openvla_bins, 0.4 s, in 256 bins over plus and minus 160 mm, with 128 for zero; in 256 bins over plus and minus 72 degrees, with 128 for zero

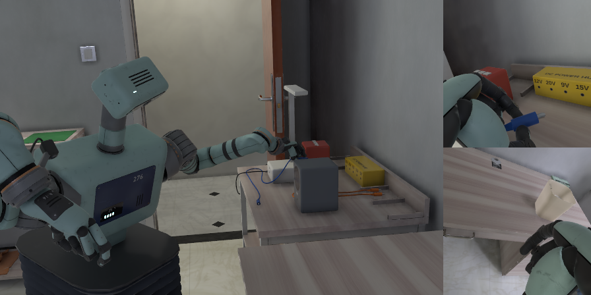R -195 157 625, 11 85 51, 85 18 -49, 37, tips 13 5 95, 12 73 96, 5 37 62. L 300 48 1571, 68 73 11, -41 50 -76, 2, tips 14 -27 90, 16 -44 92, 5 -38 52. Base. Camera 574, -6 -96 -26

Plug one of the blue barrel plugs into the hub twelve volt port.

128 128 128 128 128 128 119 128 128 128 128 128 128 128 128 128 159 127 159 134 100 125 0 128 128 128 128 128 128 128 128 128 128 128 128
